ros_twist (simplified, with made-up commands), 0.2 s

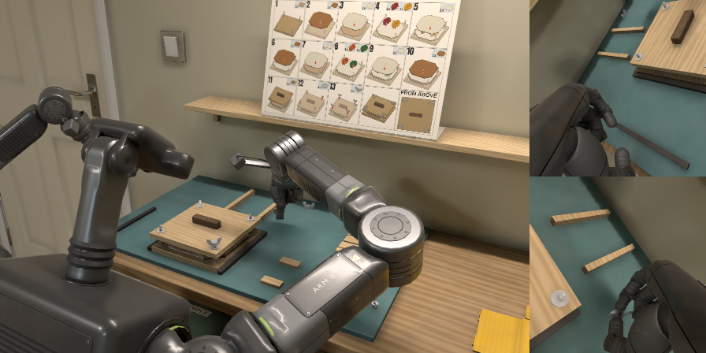R 641 -52 62, 0 0 -100, 90 44 0, 2, tips 18 34 106, 18 57 108, 7 45 63, -10 42 56, -22 42 51. L 495 309 131, 0 0 -100, -82 57 0, 16, tips 17 -25 107, 17 -68 108, 6 -44 74, -10 -40 66, -21 -39 59. Base. Camera -238 -512 578, 80 46 -39, 49 -87 -1

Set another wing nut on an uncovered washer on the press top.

right_twist: {linear: {x: -0.041, y: 0.048, z: 0.033}, angular: {x: 0.00, y: -0.01, z: -1.03}}
right_gripper: {position: 0.000}
right_thumb: {thumb_x: 0.000, thumb_y: 0.000, thumb_z: 0.000}
right_index: {index_x: 0.000, index_y: 0.000, index_z: 0.000}
right_middle: {middle_x: 0.000, middle_y: 0.000, middle_z: 0.000}
right_ring: {ring_x: 0.000, ring_y: 0.000, ring_z: 0.000}
right_little: {little_x: 0.000, little_y: 0.000, little_z: 0.000}
left_twist: {linear: {x: 0.000, y: 0.000, z: 0.000}, angular: {x: 0.00, y: 0.00, z: 0.00}}
left_gripper: {position: 0.016}
left_thumb: {thumb_x: 0.000, thumb_y: 0.000, thumb_z: 0.000}
left_index: {index_x: 0.000, index_y: 0.000, index_z: 0.000}
left_middle: {middle_x: 0.000, middle_y: 0.000, middle_z: 0.000}
left_ring: {ring_x: 0.000, ring_y: 0.000, ring_z: 0.000}
left_little: {little_x: 0.000, little_y: 0.000, little_z: 0.000}
cmd_vel: {linear: {x: 0.000, y: 0.000}, angular: {z: 0.00}}
